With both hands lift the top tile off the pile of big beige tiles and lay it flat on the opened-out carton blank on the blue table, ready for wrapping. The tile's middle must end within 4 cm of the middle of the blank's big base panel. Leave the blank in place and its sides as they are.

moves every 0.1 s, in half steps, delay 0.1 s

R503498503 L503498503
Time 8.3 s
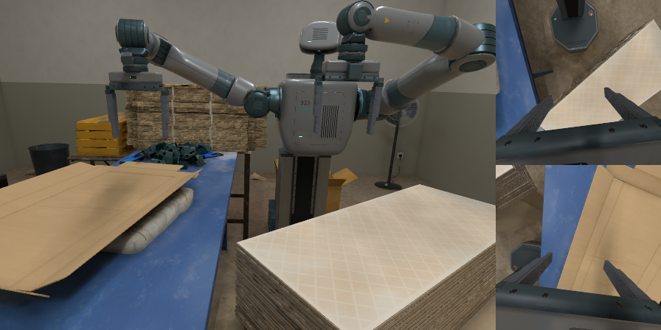C515 R430541455500600500400500501128e419473540 L567532439500600500600500500128e650477455

R511496500498496501500 L503498503499502498500
R523492492496492502500 L503496507498504496500
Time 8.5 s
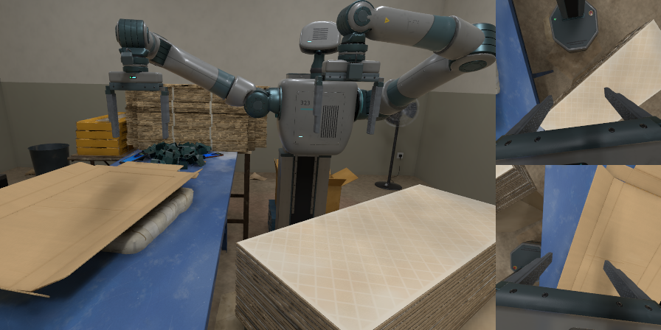C515 R430541455500600500400500501128e419473540 L568532439500600500600500500128e650477455

R548486481492482506500 L505494511497508493500
R577480466486472508500 L506490515494512487500
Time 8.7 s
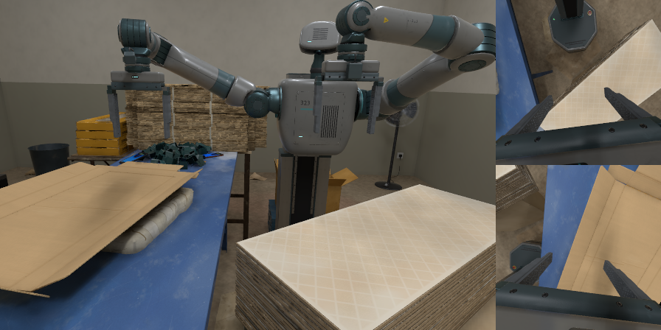C515 R432540454500600499400500498128e420473540 L568532440501600500600499498128e650477455

R601478457481462511500 L508488518493516484500
R616476451476454511500 L511486519493518479500e466466513
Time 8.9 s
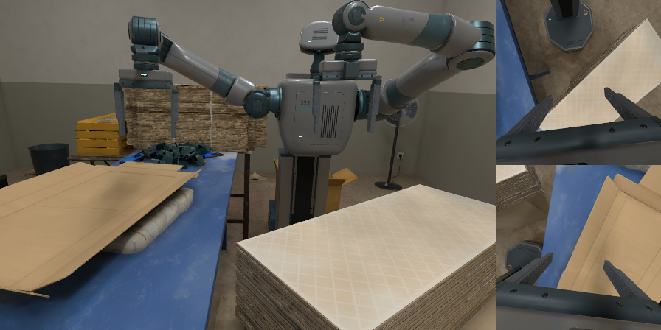C515 R439539451497600494401496489128e421471538 L568531441505600498600495495128e649476455

R621476448474450511500 L512488521493520479500e463452521
R624476445474448511500 L511488519492520477500e463448525
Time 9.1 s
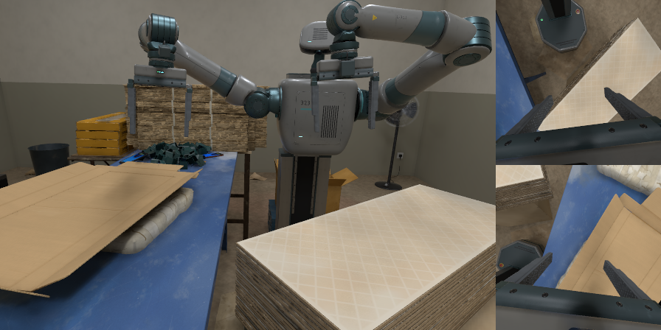C515 R448537447495599487403492477128e423467536 L569530442511599496599489490128e646473456

R627478446474448511500 L513490518490522478500e464450527
R629480445473446512500 L514492516489522476500e461448530
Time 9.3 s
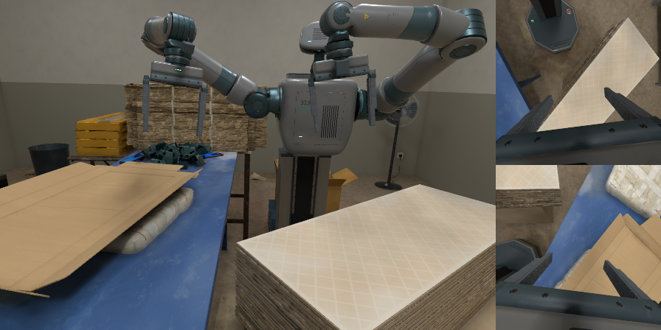C515 R459535442493598479408486463128e426464534 L569529444517598493597482484128e643468458

R630484447473444512500 L515494515491524475500e460452529
R630484447471442513500 L515496513490524474500e458454529
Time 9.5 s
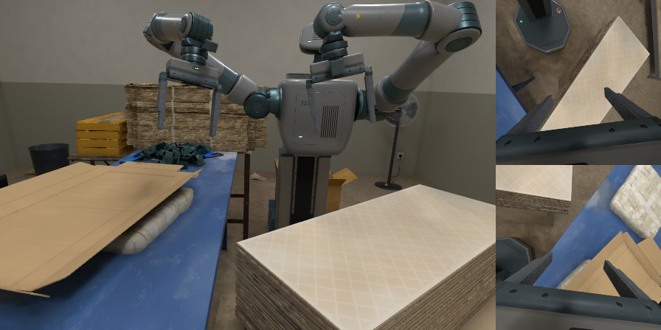C515 R469534438493596471415479451128e429460530 L570529445523597488594475478128e640464460

R630486449469438514500 L516498512490526474500e457454532
R633490450469436514500 L517500510490526472500e459458531
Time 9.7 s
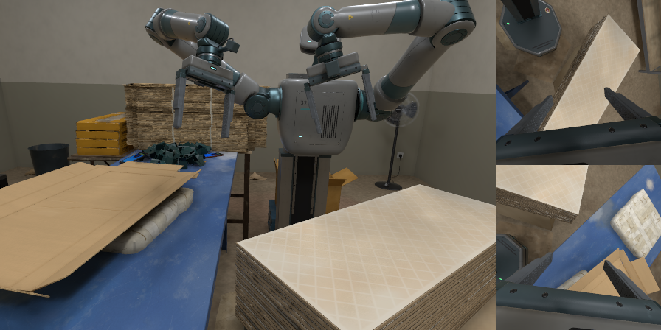C515 R480533433495593463426472439128e432457527 L571529446530594484590467472128e637460463

R632492452467436515500 L518502507490526472500e459462531
R631494455467434515500 L518506505490526472500e455462533
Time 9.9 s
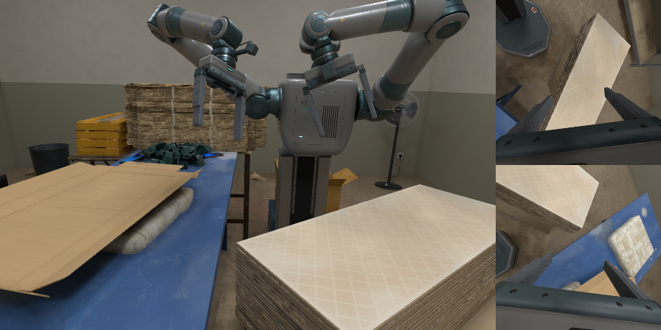C515 R491532429498589454439463430128e435455523 L573529446536591479585459466128e634456466

R626500458468434516500 L519510503490526472500e457466530
R621504462468434516500 L518512501488528473500e460476522
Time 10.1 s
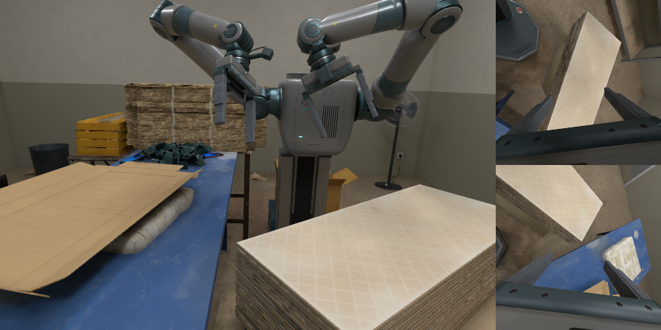C515 R501532425504584446455453424128e439453519 L574530447542587474578451461128e630453468

R616506466467434515500 L519514498490528472500e464490514
R613510469467434515500 L520518496490528472500e463492514
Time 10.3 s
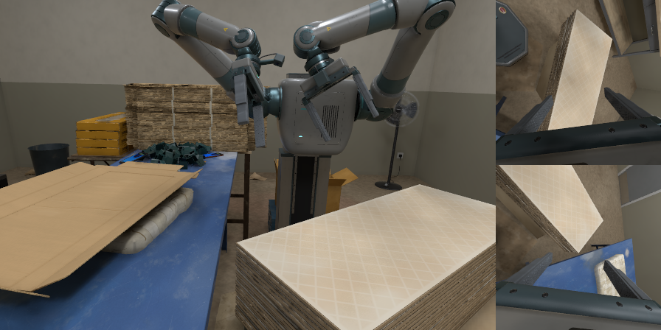C515 R514533422512578439477443422128e443452512 L576531446547581466568442456128e625450471

R609514474467434515500 L521520493490526472500e457482526
R604518478468434516500 L523524492490526472500e455482527
